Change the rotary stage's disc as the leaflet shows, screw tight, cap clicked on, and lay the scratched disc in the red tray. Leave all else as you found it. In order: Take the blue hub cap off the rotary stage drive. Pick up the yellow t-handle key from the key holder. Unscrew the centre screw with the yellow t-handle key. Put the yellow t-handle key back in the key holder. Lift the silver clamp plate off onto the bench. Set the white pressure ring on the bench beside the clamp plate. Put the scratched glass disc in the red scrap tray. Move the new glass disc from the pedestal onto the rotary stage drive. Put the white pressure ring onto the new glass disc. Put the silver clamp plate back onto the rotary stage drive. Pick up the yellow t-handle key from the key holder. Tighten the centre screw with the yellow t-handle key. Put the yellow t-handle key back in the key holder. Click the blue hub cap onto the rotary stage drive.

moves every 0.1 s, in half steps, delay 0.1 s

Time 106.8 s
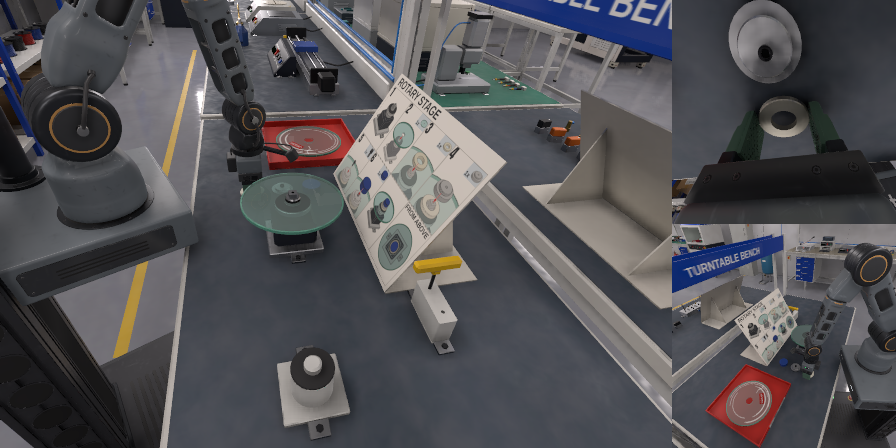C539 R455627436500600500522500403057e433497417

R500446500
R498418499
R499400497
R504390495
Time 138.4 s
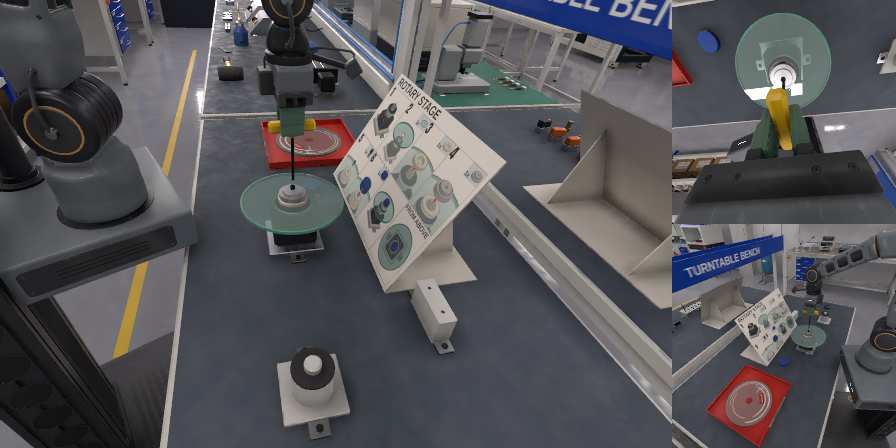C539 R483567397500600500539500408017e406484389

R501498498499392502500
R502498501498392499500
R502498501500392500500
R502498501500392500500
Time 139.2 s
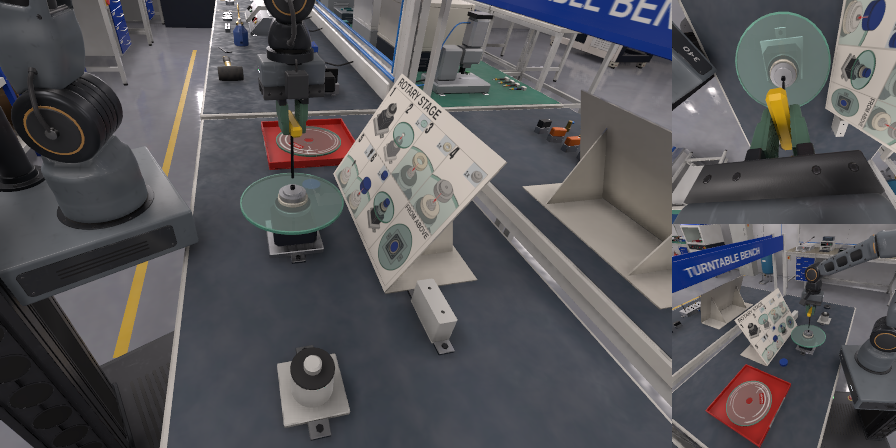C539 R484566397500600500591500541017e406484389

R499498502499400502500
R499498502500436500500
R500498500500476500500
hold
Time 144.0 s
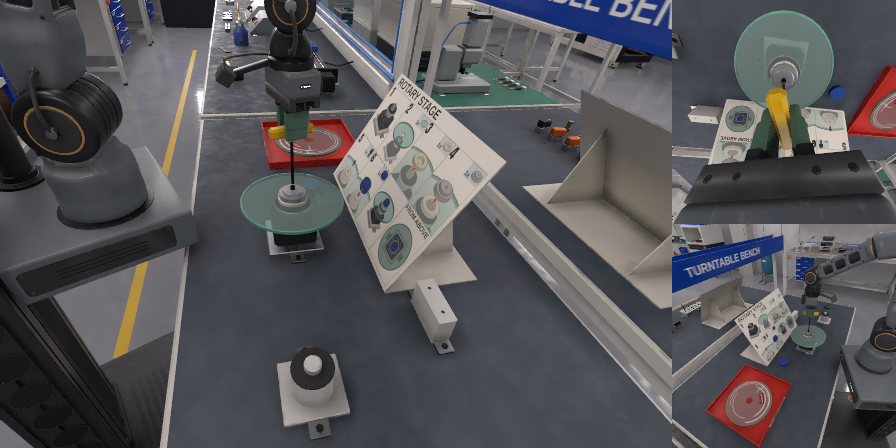C539 R484569397500600500444500583017e408484389

R497498501500396500500
R498498499499392502500
R498498499499392502500
R498498499500394500500
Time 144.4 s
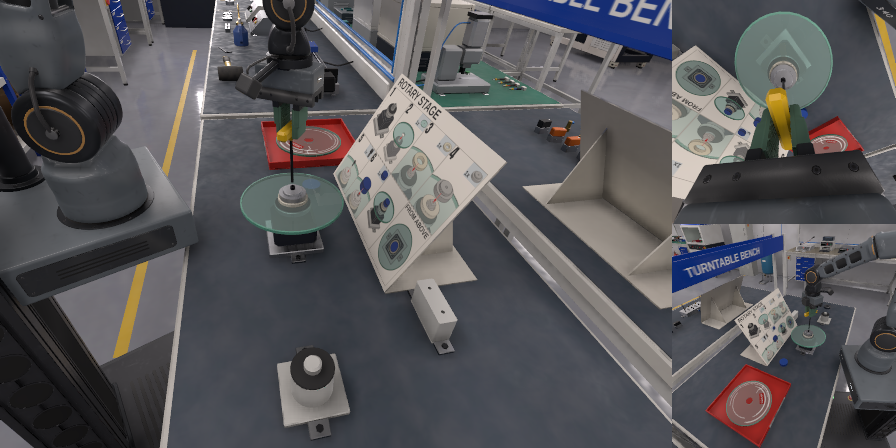C539 R483569397500600500402500521017e407484389

R498498499500392500500
R499498497500392500500
R501498498499392502500
R499498497499394502500
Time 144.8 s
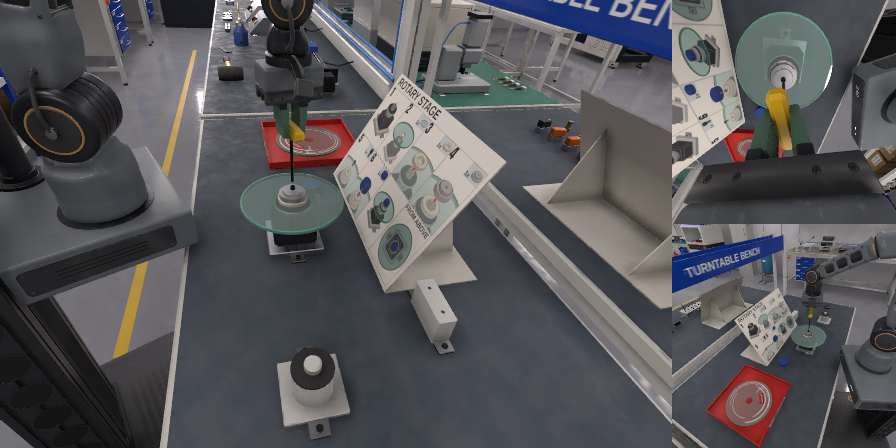C539 R483568397500600500416500446017e406484389

R499498497498392499500
R499498497500390500500
R501496498500392500500
R503496499500392500500
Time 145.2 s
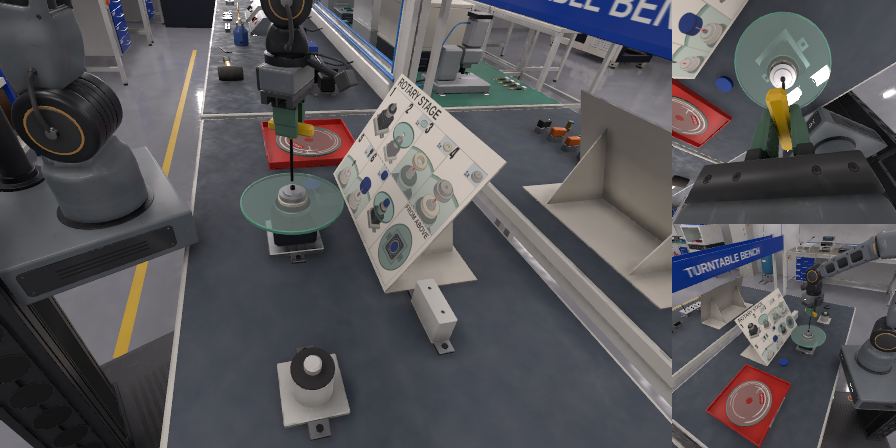C539 R483568397500600500480500402017e406484389

R503498499498392499500
R501498498497392501500
R501498498499390502500
R503498499500392500500
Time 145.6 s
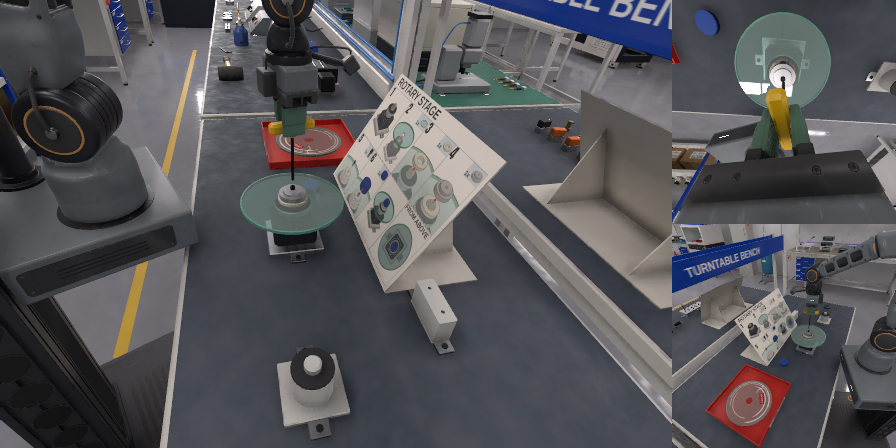C539 R483567396500600500557500418017e406484389

R502498501500392500500
R502498501500392500500
R502498501499392502500
R502498501498392499500
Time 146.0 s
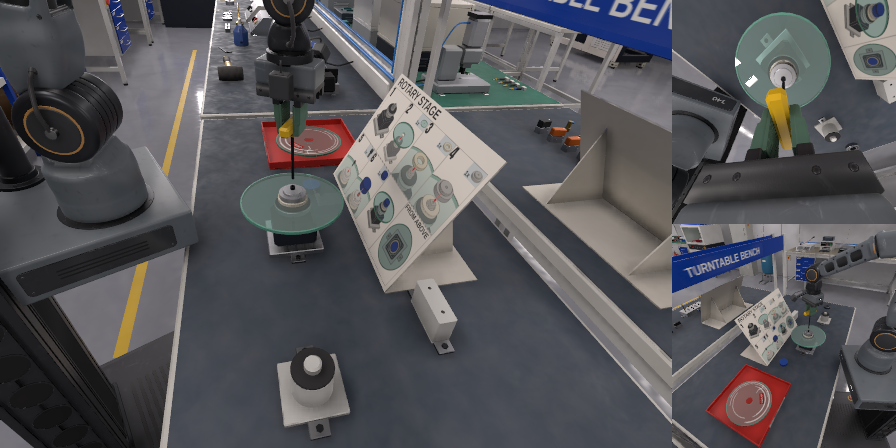C539 R484567396500600500599500483017e406484389

R502498501498392499500
R502498501500392500500
R501498503499392502500
R501498503500398500500
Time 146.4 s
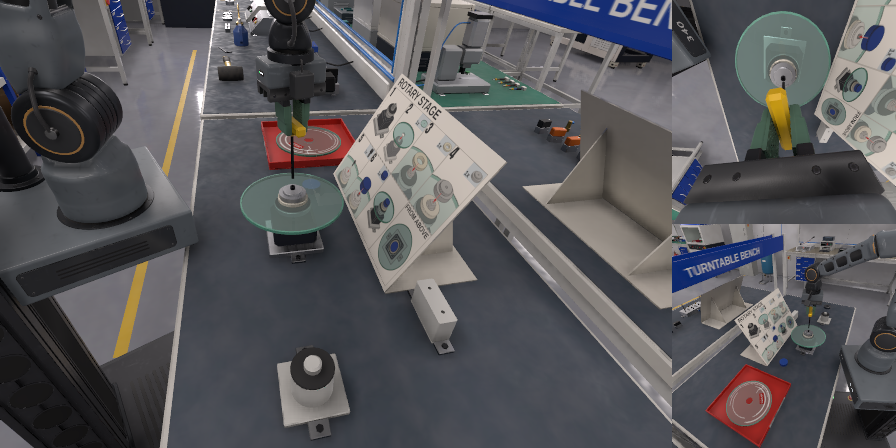C539 R484567397500600500581500558017e406484389

R499498502500434500500
R500498500
hold
R500500500500500500500
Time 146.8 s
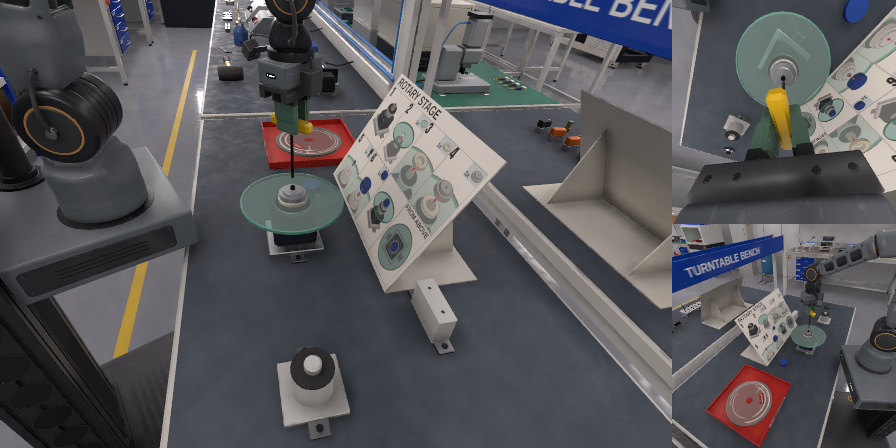C539 R484566397500600500553500585017e406484389

hold
R500502500
R500510500
R500518500
R500518500
R500516500
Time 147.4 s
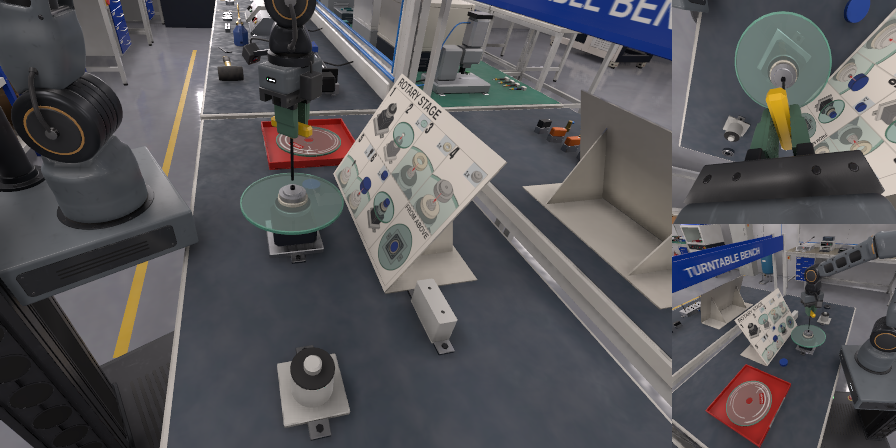C539 R484568397500600500553500585017e407484389

R498512499
R500510500500498500500
R501506498
R500506500500506500500
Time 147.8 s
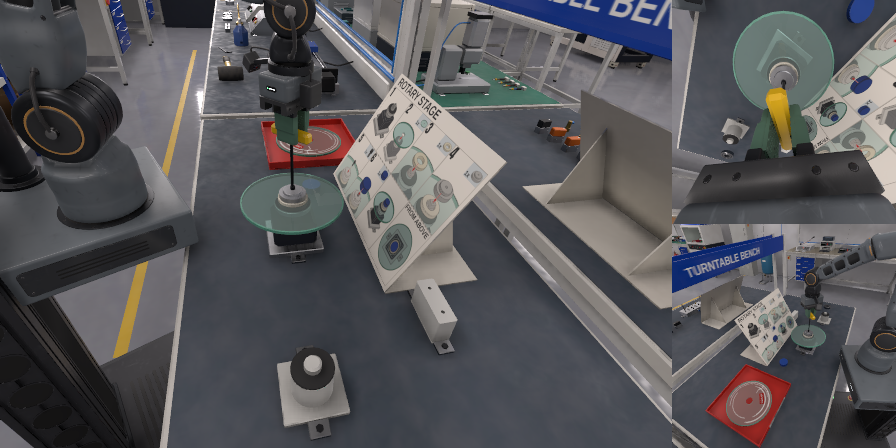C539 R484571397500600500553500585017e408484389

R500504500500544500500
R500502500500582500500
R500502500502602501500
R498502499502606501500
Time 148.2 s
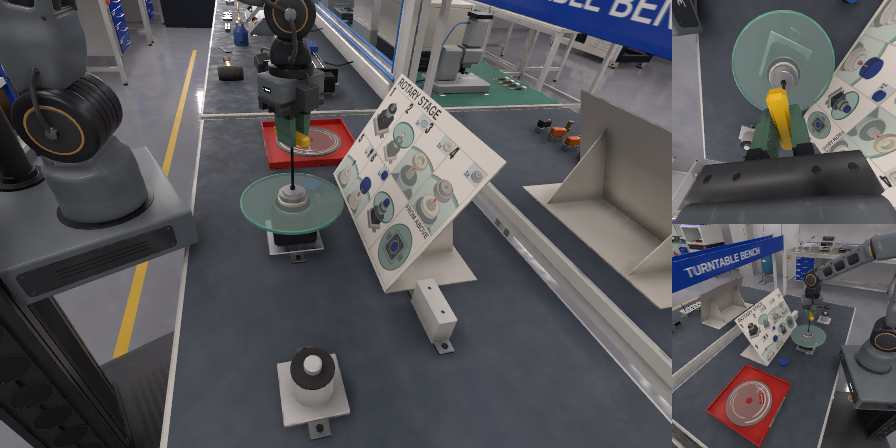C539 R484572397500600500576500565017e409484389

R498502499501606498500
R498502499501606498500
R500502500502606501500
R500502500502604501500
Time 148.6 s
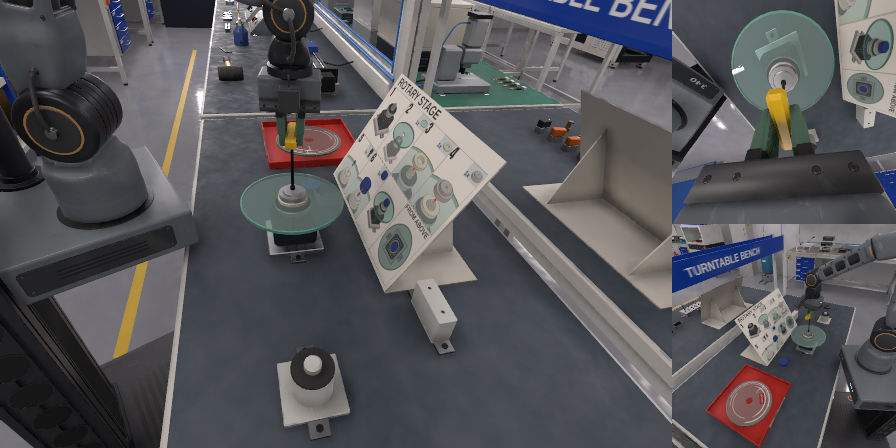C539 R484572396500600500600500493017e408484389

R500502500500604500500
R497502501501606498500
R497502501501606498500
R499502502501604498500
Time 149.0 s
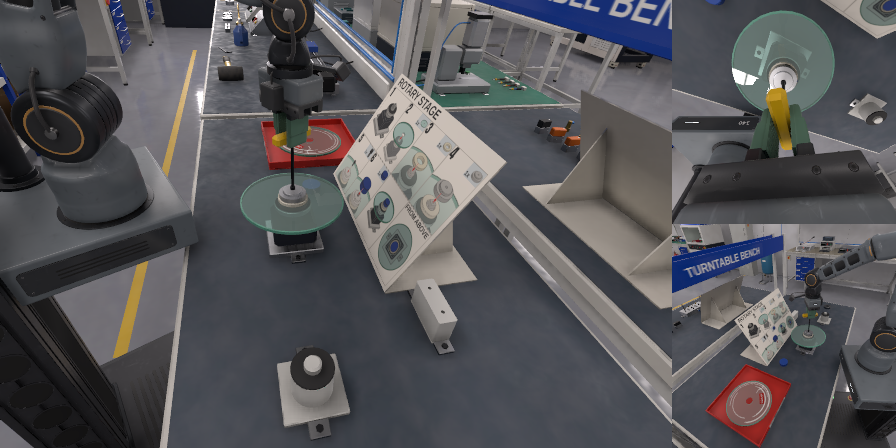C539 R483572396500600500567500426017e408484389

R499502502500604500500
R500502500500604500500
R500502500501604498500
R500502500501606498500
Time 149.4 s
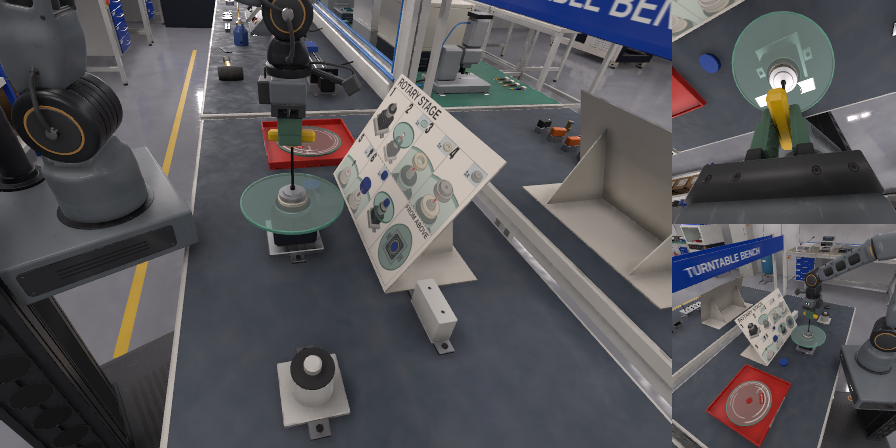C539 R483572397500600500496500400017e408484389

R502502501500604500500
R502502501500604500500
R502502501500606500500
R500502500501606498500
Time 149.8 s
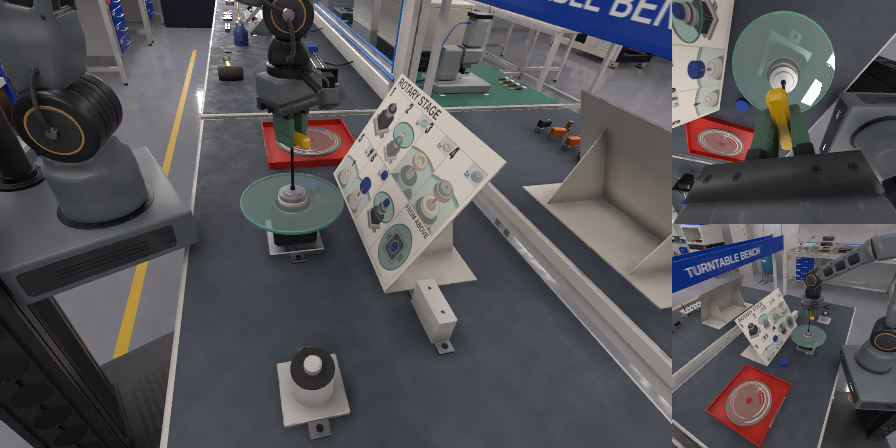C539 R483572397500600500427500431017e408484389

R502502501500606500500
R502502501500606500500
R502502501500606500500
R500502500500604500500
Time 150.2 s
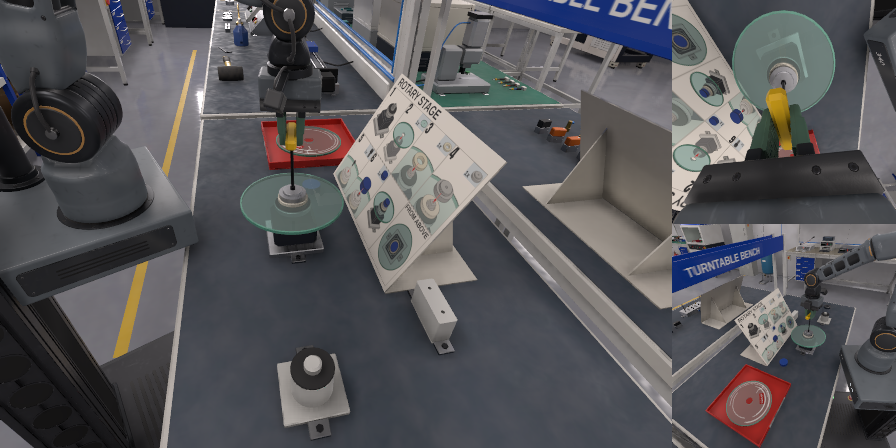C539 R484572397500600500400500503017e408484389

R500502500500604500500
R502502501500606500500
R500502500500606500500
R501502498500596500500
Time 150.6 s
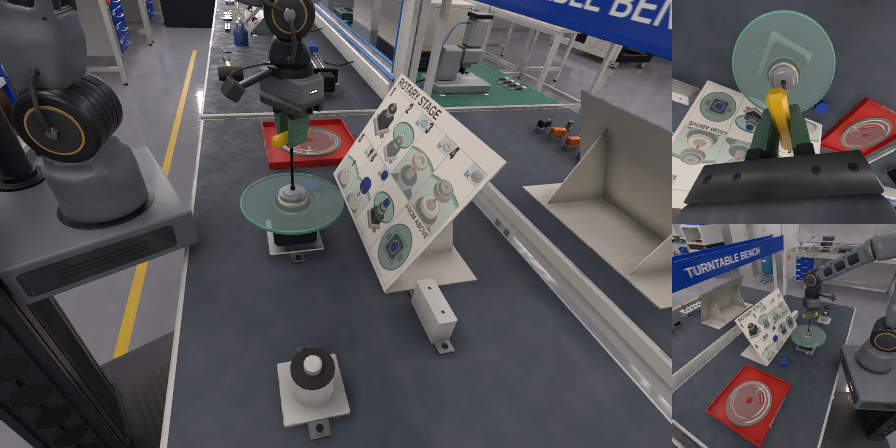C539 R484572397500600500430500572017e408484389

R500498500500546500500
R500494500500492500500
R500488500499470502500
R500482500500466500500
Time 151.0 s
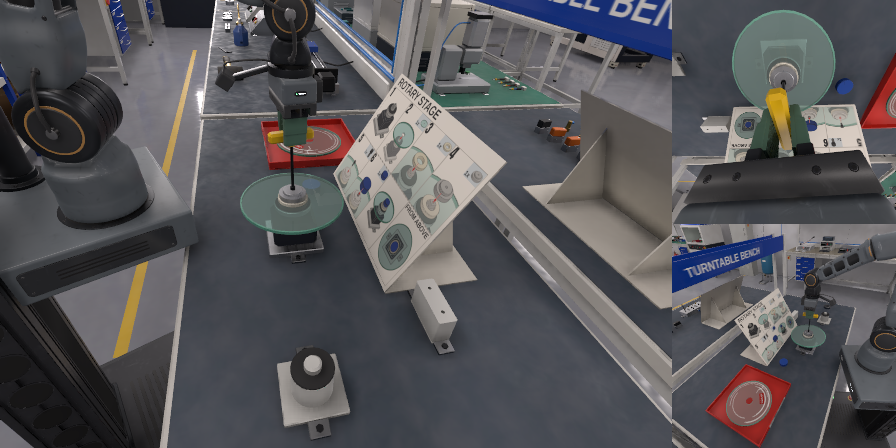C539 R484572397500600500460500592017e408484389

R499486502500440500500
R497494501500410500500
R498498499499396502500
R498498499499392502500
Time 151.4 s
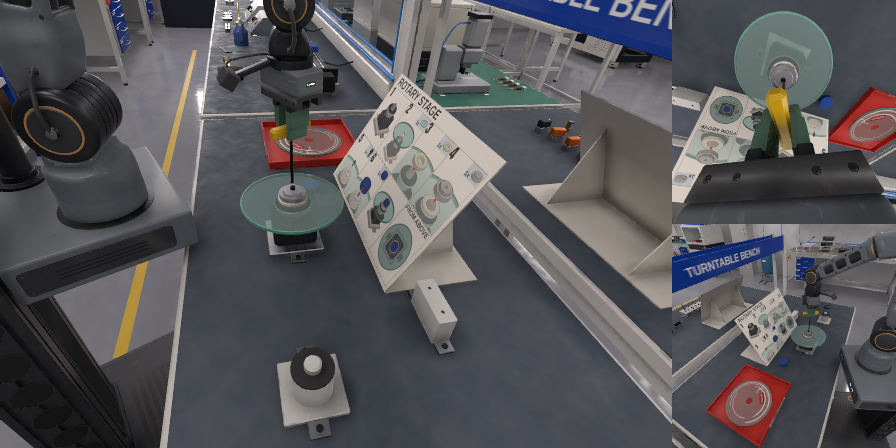C539 R484569397500600500424500565017e407484389

R498498499500392500500
R498498499500392500500
R498498499500394500500
R500498500500394500500
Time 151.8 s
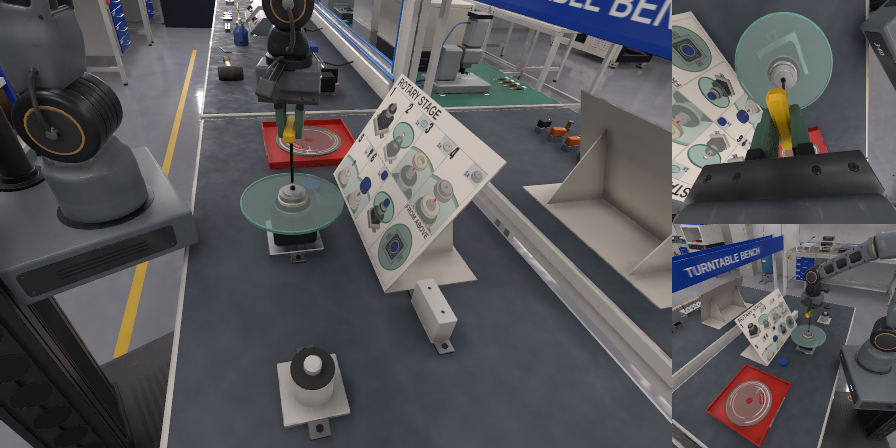C539 R483569397500600500400500491017e406484389

R501498498500392500500
R499498497497392501500
R499498497497392501500
R500498500500392500500
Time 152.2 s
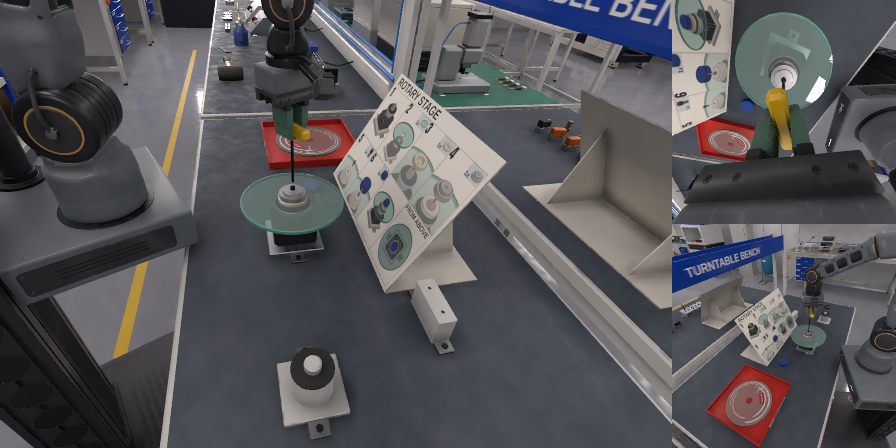C539 R483568397500600500436500423017e406484389

R501496498500392500500
R501496498500392500500
R501498498499392502500
R503498499499392502500
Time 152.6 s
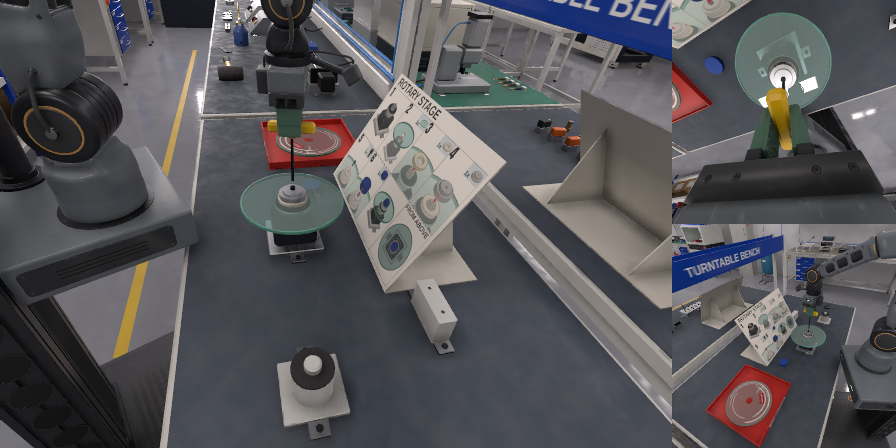C539 R483568397500600500510500401017e406484389

R503498499500392500500
R501498498500392500500
R501498498498392499500
R502498501498392499500
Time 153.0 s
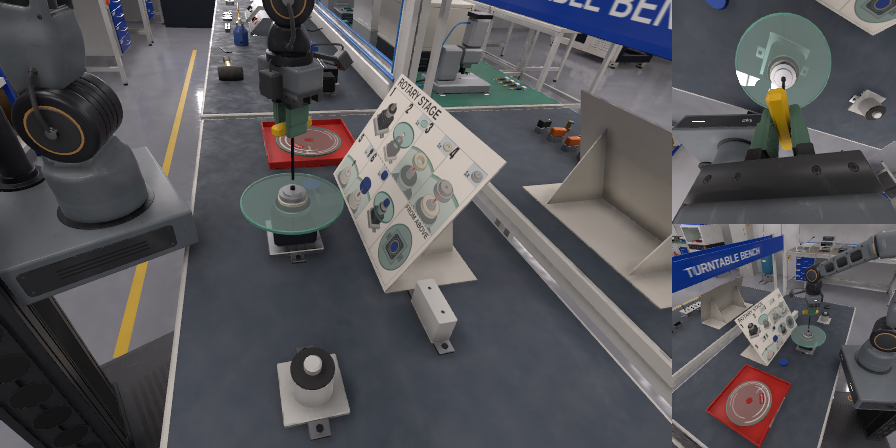C539 R483567396500600500578500438017e406484389

R502498501500392500500
R502498501499392502500
R502498501499390502500
R501498503500392500500
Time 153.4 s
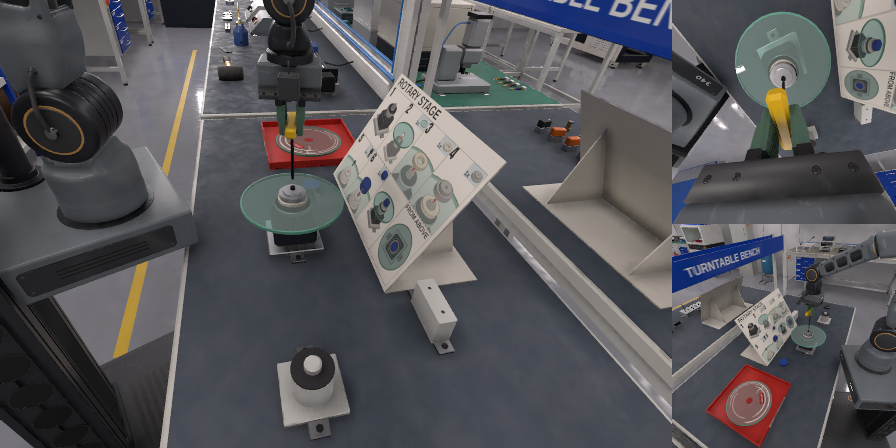C539 R484567396500600500599500513017e406484389

R501498503500392500500
R501498503500400500500
R500498500500436500500
hold
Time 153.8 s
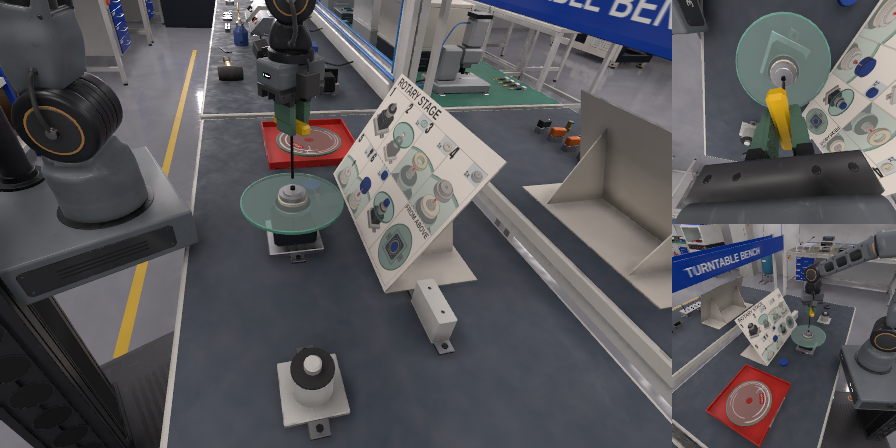C539 R484567397500600500562500578017e406484389

R500500500500496500500
hold
hold
R500508500
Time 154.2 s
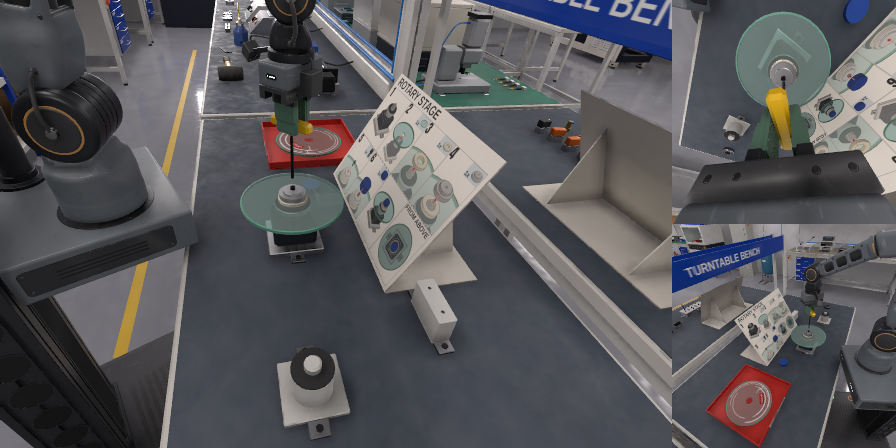C539 R484567397500600500553500585017e406484389

R500518500
R500520500
R500516500
R500512500
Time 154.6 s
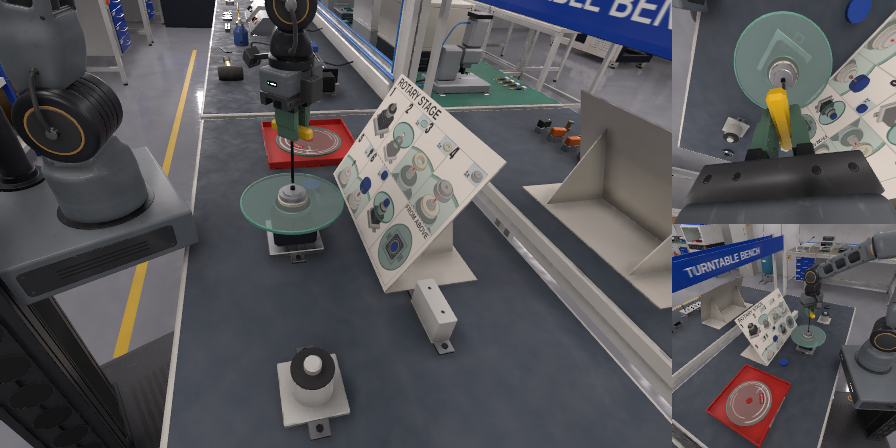C539 R484569397500600500553500585017e408484389

R500510500
R502508501
R500506500500506500500
R500504500501542498500
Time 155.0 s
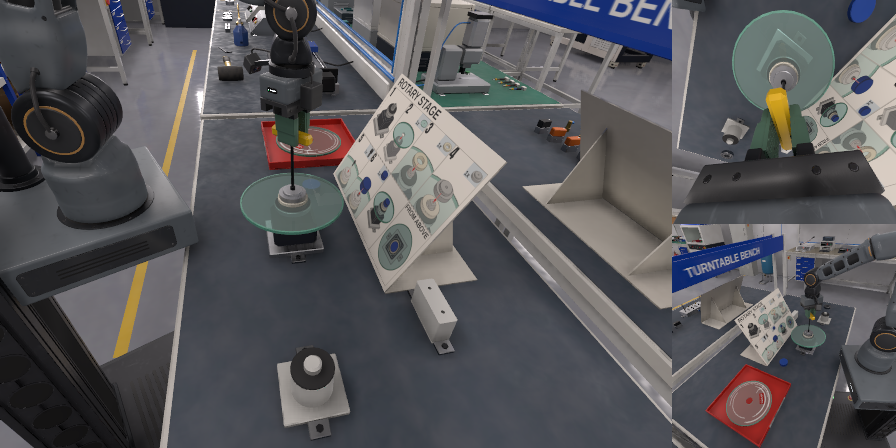C539 R484572397500600500553500585017e409484389

R501502498501582498500
R501502498501602498500
R501502498500606500500
R499502497501606498500
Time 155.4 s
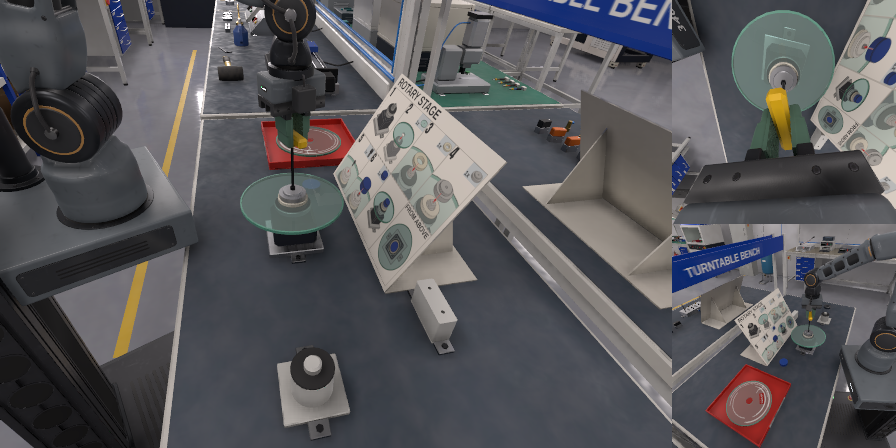C539 R484572397500600500587500550017e409484389

R499502497501606498500
R498502499501606498500
R498502499500606500500
R498502499500606500500
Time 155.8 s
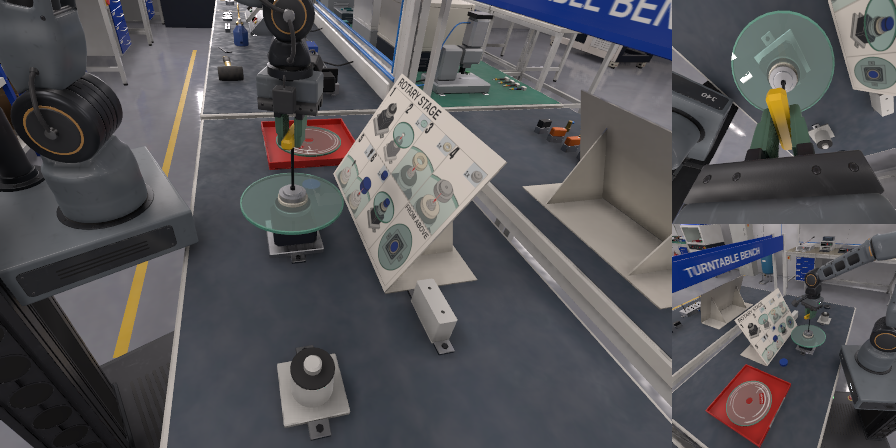C539 R484572396500600500597500475017e408484389

R498502499500604500500
R498502499501604498500
R497502501501606498500
R499502502500606500500
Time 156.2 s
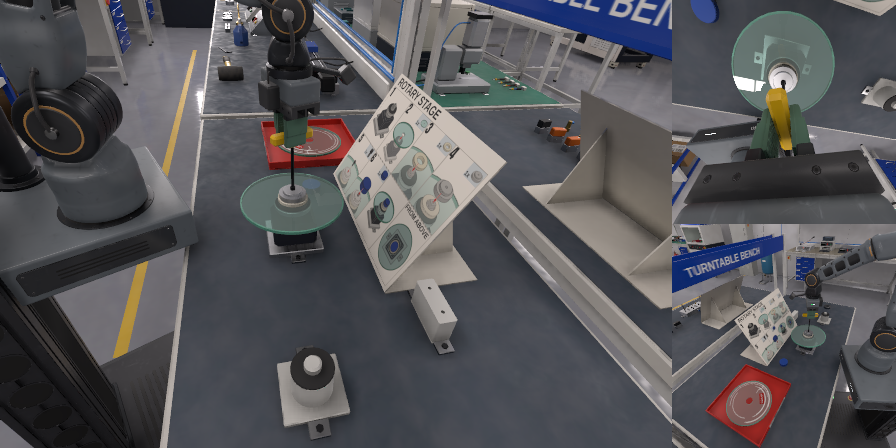C539 R483572396500600500552500414017e408484389

R499502502500604500500
R499502502500604500500
R499502502501606498500
R499502502501606498500
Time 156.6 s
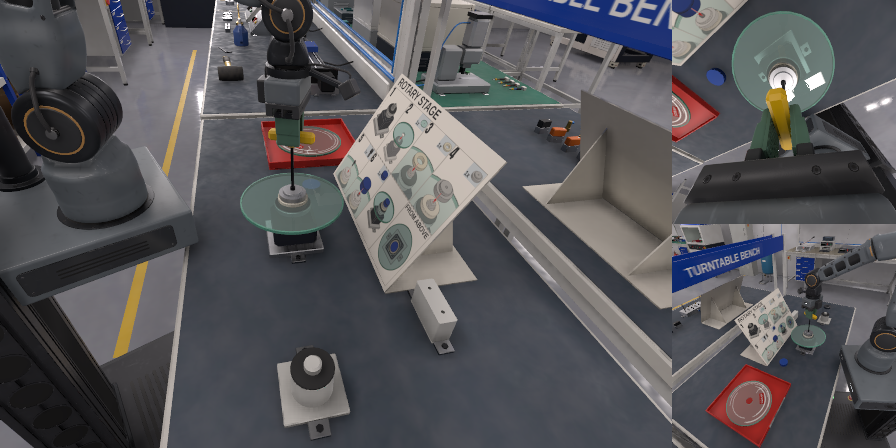C539 R483572397500600500477500403017e408484389

R502502501502606501500
R502502501502606501500
R502502501500604500500
R501502503501604498500
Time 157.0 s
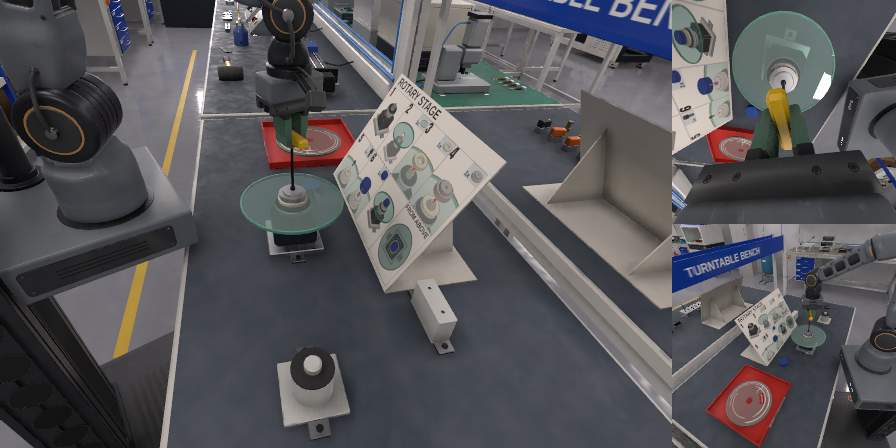C539 R483572397500600500415500447017e408484389

R502502501501606498500
R502502501500606500500
R502502501500604500500
R502502501500604500500
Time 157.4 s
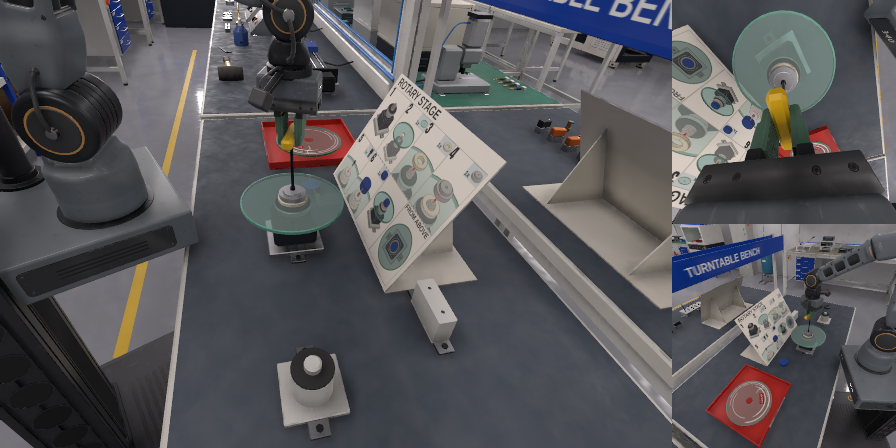C539 R484572397500600500402500522017e408484389

R502502501501606498500
R503502499500606500500
R503502499502596501500
R500500500500548500500
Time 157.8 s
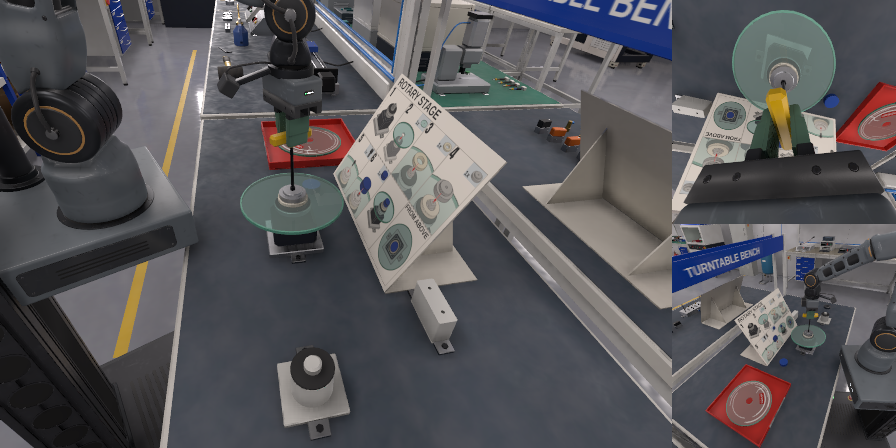C539 R484572397500600500445500583017e409484389

R499496502501496498500
R499488502500472500500
R500480500500464500500
R500484500500440500500
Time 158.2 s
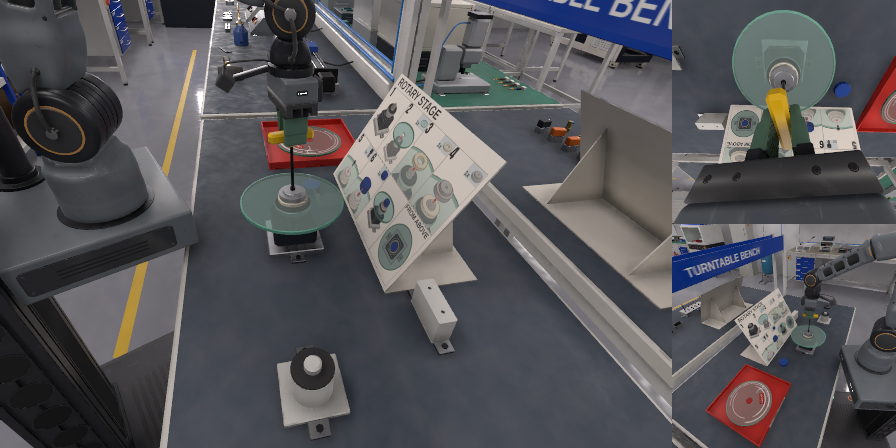C539 R484571397500600500455500589017e408484389

R498492499500414500500
R497498501499400502500
R497500501499396502500
R498498499500396500500
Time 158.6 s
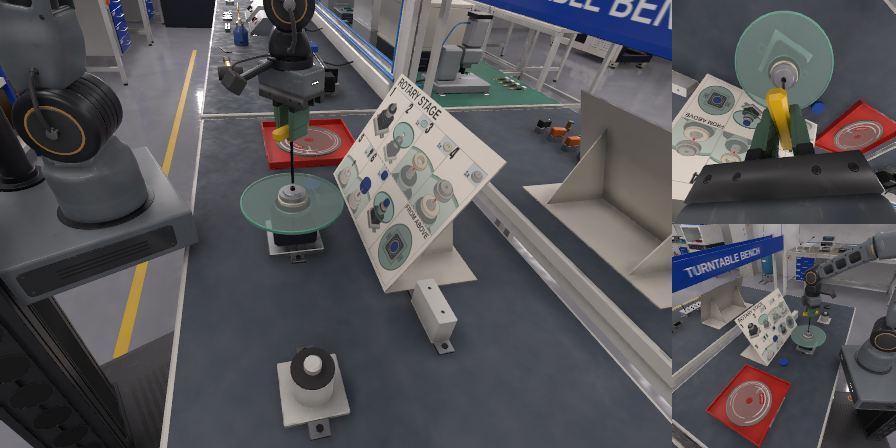C539 R484569398500600500414500551017e407484389

R498498499500398500500
R496498499499396502500
R498498499499396502500
R499498497500396500500
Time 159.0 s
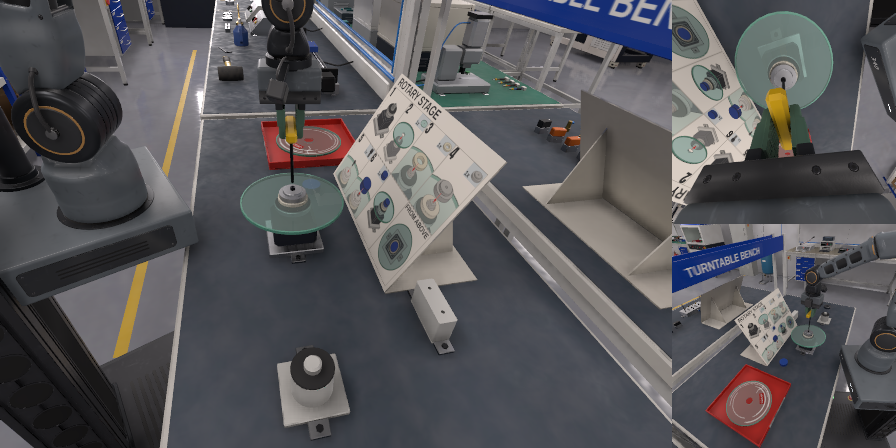C539 R483569397500600500403500478017e406484389

R499498497500396500500
R499498497500396500500
R501498498500396500500
R501498498497396501500
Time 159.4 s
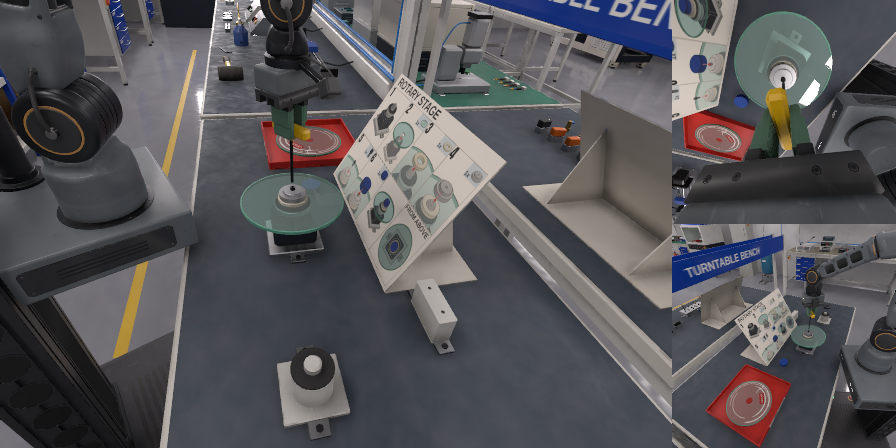C539 R483568397500600500445500416017e406484389

R501498498497396501500
R503498499500396500500
R503498499500398500500
R501496498500396500500
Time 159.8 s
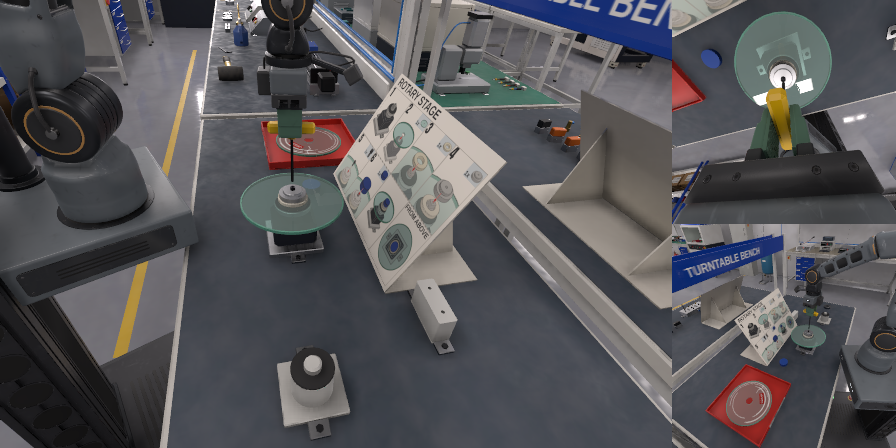C539 R483568397500600500518500402017e406484389

R501498498499396502500
R503498499500396500500
R503498499500396500500
R502498501498396499500
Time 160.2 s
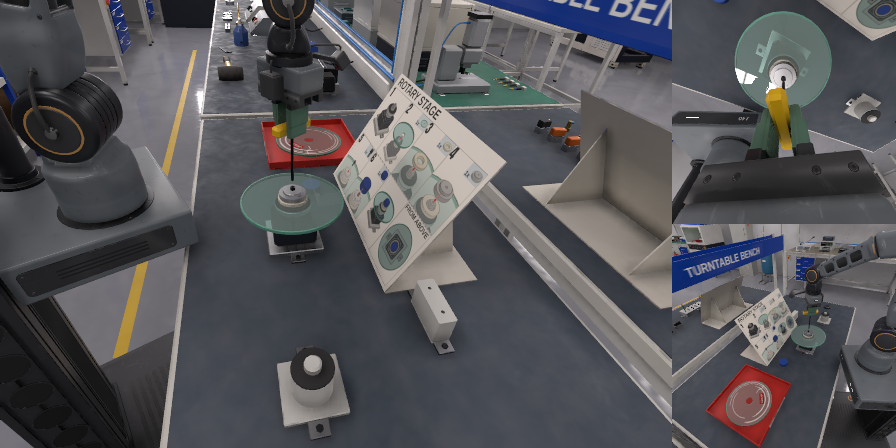C539 R484568396500600500582500442017e406484389

R502498501498398499500
R502498501500398500500
R502498501499396502500
R502498501499396502500
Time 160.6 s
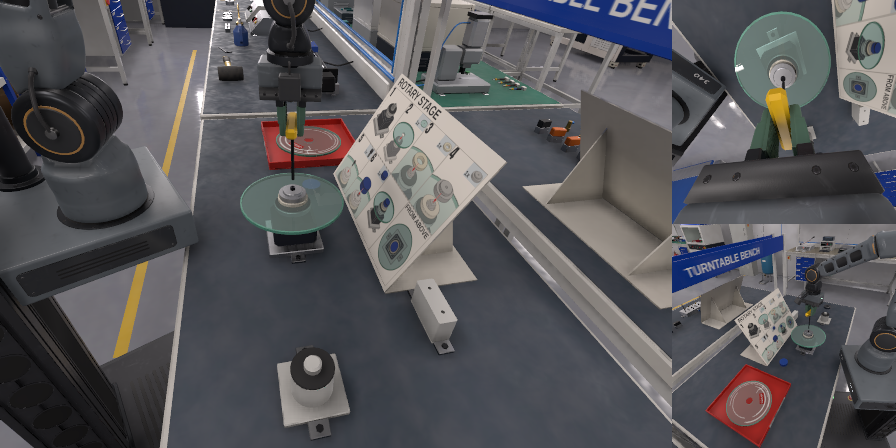C539 R484567396500600500599500515017e406484389

R501498503500396500500
R501498503500396500500
R501498503500404500500
R501498503500438500500
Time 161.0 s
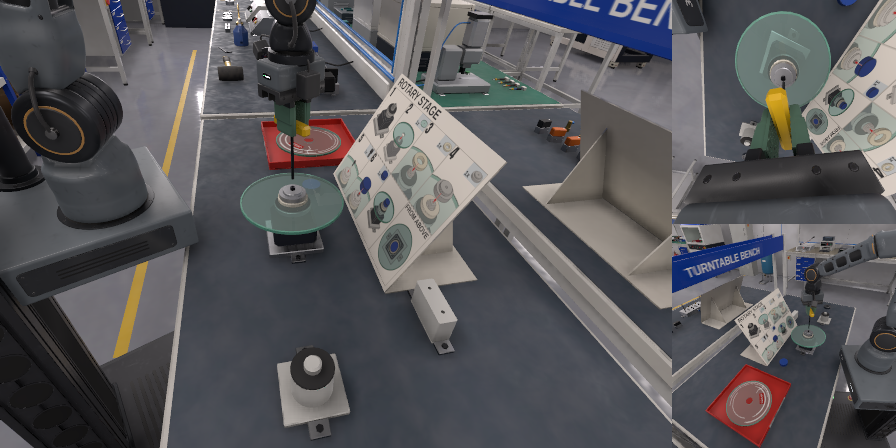C539 R484567397500600500561500579017e407484389

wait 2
R500500500500500500500
hold
R498502499
R499510497500502500500
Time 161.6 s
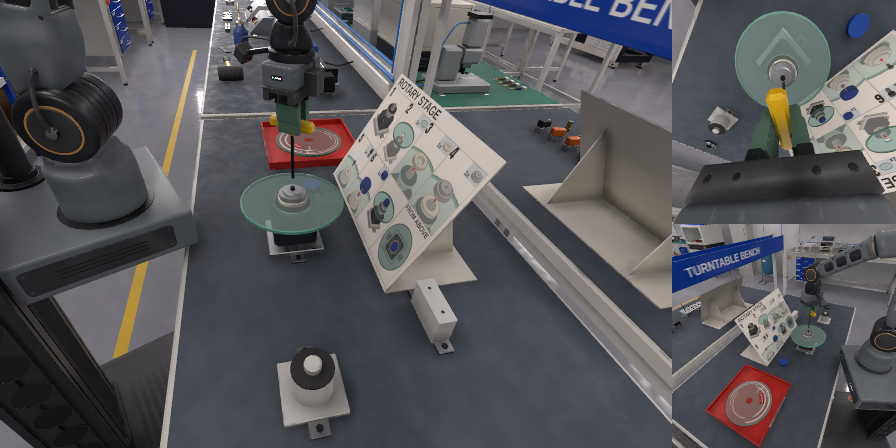C539 R484567397500600500537500593017e407484389

R499518497500504500500
R500520500500506500500
R500516500500506500500
R500510500
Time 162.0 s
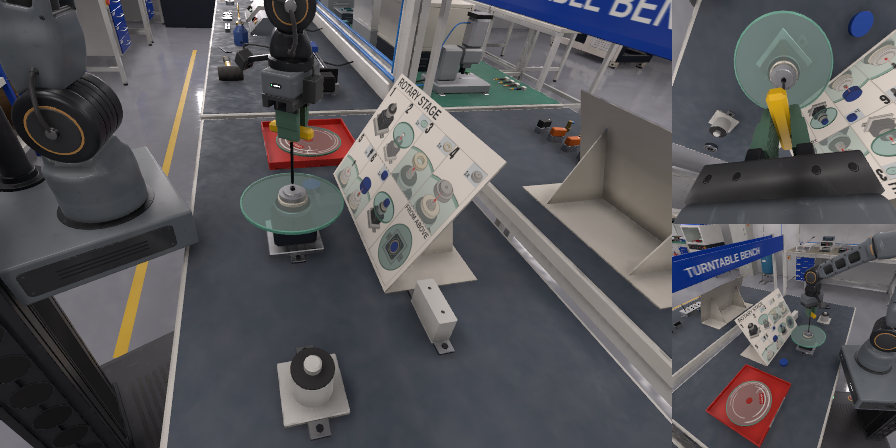C539 R484570397500600500540500592017e408484389

R500508500
R500508500
R500506500500504500500
R500506500500516500500
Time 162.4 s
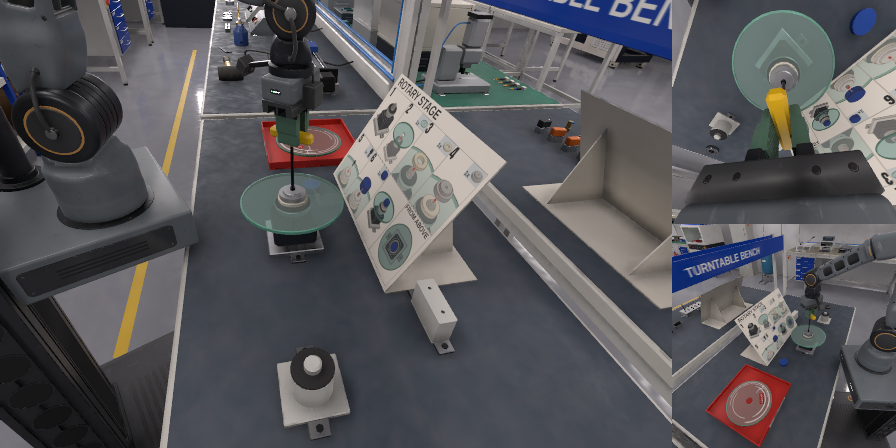C539 R484572397500600500541500591017e409484389

R500506500500532500500
R500504500500554500500
R500504500500572500500
R501504498500580500500
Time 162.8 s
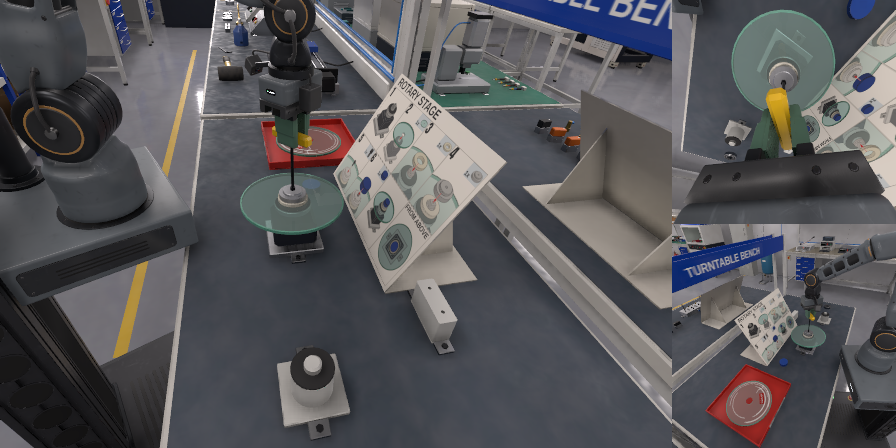C539 R484572397500600500561500579017e409484389

R501504498500584500500
R500504500500582500500
R498504499500578500500
R498504499501562498500
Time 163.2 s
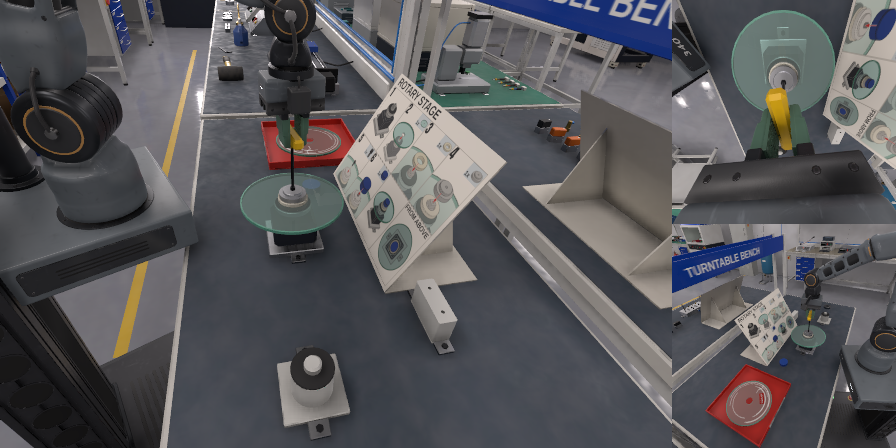C539 R484572396500600500595500532017e409484389

R500504500500542500500
R500504500500532500500
R500504500500530500500
R500504500500530500500
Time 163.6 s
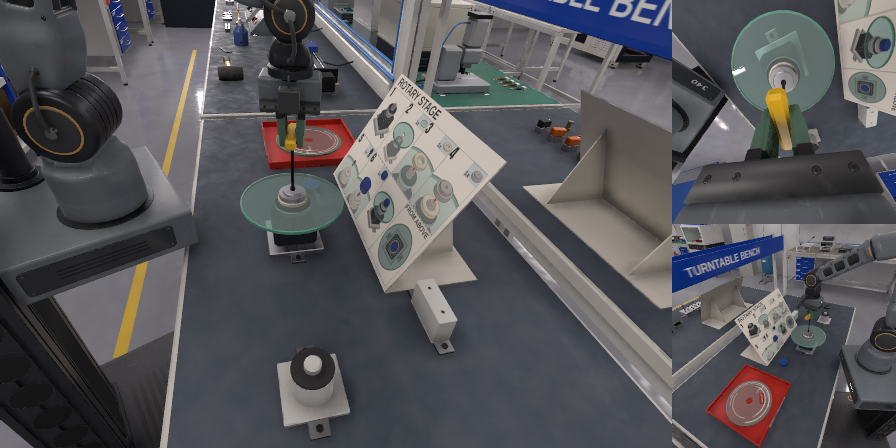C539 R484572396500600500600500499017e409484389

R500504500500530500500
R500504500500530500500
R500504500500530500500
R500504500501530498500
